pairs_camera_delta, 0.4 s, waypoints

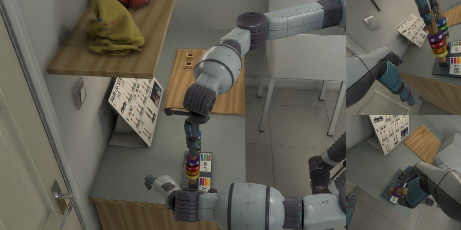R 71 115 1335, 3 92 38, 3 -38 92, 37, tips 21 29 153, 34 87 155, 9 86 154. L -28 293 1288, -11 58 80, 58 69 -42, 119, tips 22 14 152, 30 -130 154, 6 -130 154. Base. Camera 1225, -4 -74 -67

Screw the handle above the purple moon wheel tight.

R: position x=-2 y=+1 z=+0 rotation rx=-1.5 ry=-29.3 rz=-26.7 grip=+1 thumb thumb_x=+0 thumb_y=+0 thumb_z=+0 index index_x=+0 index_y=+0 index_z=+0 | L: position x=+0 y=+0 z=+0 middle middle_x=+0 middle_y=+0 middle_z=+0 | base forward=+0 left=+0 turn_left=+0.0
